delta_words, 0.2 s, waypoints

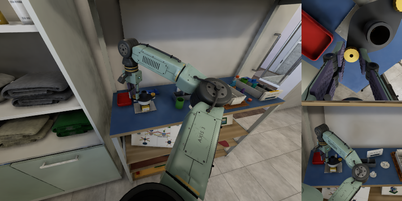R -90 347 479, 0 100 0, 81 0 -58, 24. Camera 451, 0 63 78, 100 0 0

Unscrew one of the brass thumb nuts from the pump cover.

R left 1 up 1 ccw 29 close 6
